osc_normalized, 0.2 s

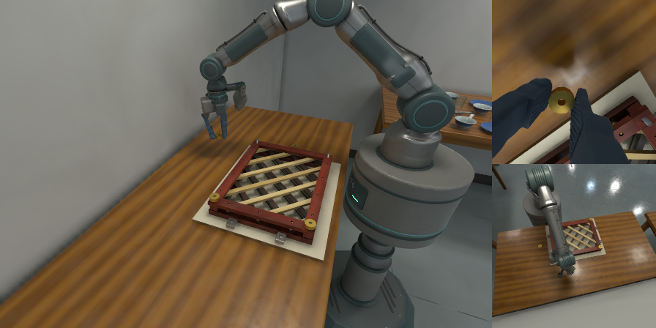R 639 -165 99, -8 -1 -100, -97 -21 8, 27. Base. Camera 585 742 576, -3 -83 -56, -100 3 2

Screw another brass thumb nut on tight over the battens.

[-0.274, -0.046, 0.006, -0.002, 0.013, 0.469, 0.63, 0.000, 0.000, 0.000]
